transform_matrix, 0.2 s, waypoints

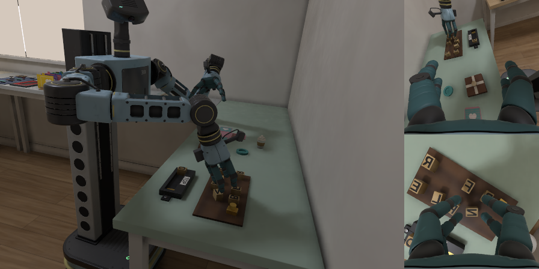R 570 -290 62, 31 21 -93, 57 -82 0, 34, tips 19 -25 131, 19 25 131, -19 26 131, -19 -25 131. L 396 81 208, 12 -82 -56, -97 3 -26, 112, tips 19 66 131, 19 -66 131, -19 -66 131, -19 66 131. Camera 680 -917 428, -27 90 -35, 95 31 8
right matrix: 0.760 0.572 0.307 0.570 0.533 -0.820 0.209 -0.290 0.372 0.005 -0.928 0.062; gripper: 0.034; thumb: 0.019 -0.025 0.131; index: 0.019 0.025 0.131; middle: -0.019 0.026 0.131; ring: -0.019 -0.025 0.131
left matrix: -0.226 -0.966 0.124 0.396 -0.576 0.030 -0.817 0.081 0.786 -0.256 -0.563 0.208; gripper: 0.112; thumb: 0.019 0.066 0.131; index: 0.019 -0.066 0.131; middle: -0.019 -0.066 0.131; ring: -0.019 0.066 0.131

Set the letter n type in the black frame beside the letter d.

right matrix: 0.758 0.565 0.327 0.571 0.520 -0.825 0.222 -0.291 0.395 0.002 -0.919 0.060; middle: -0.019 0.025 0.131; ring: -0.019 -0.026 0.131
left matrix: -0.227 -0.966 0.124 0.395 -0.575 0.030 -0.817 0.081 0.786 -0.257 -0.563 0.208
